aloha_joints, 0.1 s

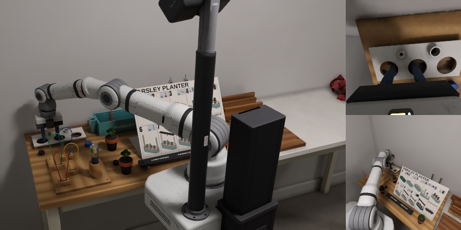R joints -27 76 33 0 70 37, 737 350 21, 1 0 -100, -16 -99 0, 46. Torso joints 554. Base. Camera -875 784 984, 74 -49 -46, -55 -84 3
[-0.478, 1.332, 0.577, -0.002, 1.221, 0.638, 0.41, 0.554, 0.000, 0.000, 0.000]

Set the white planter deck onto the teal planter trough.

[-0.478, 1.336, 0.571, -0.002, 1.225, 0.638, 0.07, 0.554, 0.000, 0.000, 0.000]
